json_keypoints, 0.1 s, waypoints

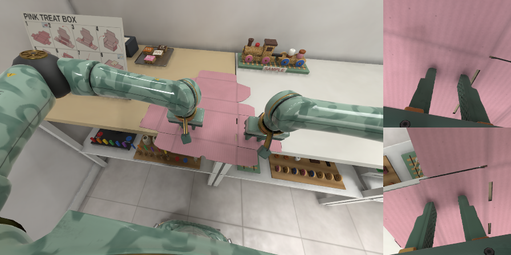R 484 -165 798, 25 -1 -97, 2 100 0, 30. L 495 76 797, 27 0 -96, 1 100 0, 30. Base. Head 10 55. Camera 195 12 1230, 56 10 -82, 17 -99 0
{"right": {"points": [453.4, -164.0, 913.6, 483.2, -190.0, 797.6, 484.2, -139.7, 797.5]}, "left": {"points": [461.9, 76.6, 912.8, 494.8, 101.2, 797.3, 494.2, 51.2, 797.4]}, "base": [0.0, 0.0, 0.000], "head": [0.169, 0.967]}

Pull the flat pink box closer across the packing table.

{"right": {"points": [468.6, -165.5, 920.4, 497.9, -191.8, 804.3, 498.9, -141.5, 804.1]}, "left": {"points": [476.1, 75.4, 919.7, 508.1, 100.2, 804.0, 508.2, 50.2, 804.1]}, "base": [0.2, 0.2, -0.001]}
